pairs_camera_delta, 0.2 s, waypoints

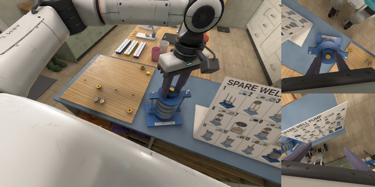R 481 59 152, 0 58 81, 62 63 -45, 128. L 116 -6 415, 0 58 81, -94 29 -20, 45. Base. Head 23 54. Camera 1359, 0 -58 -81

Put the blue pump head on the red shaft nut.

R: position x=+0 y=+0 z=+0 | L: position x=+0 y=+1 z=+1 grip=-9 | base forward=+0 left=+0 turn_left=+0.0 | head pan=-0.1 tilt=-0.1
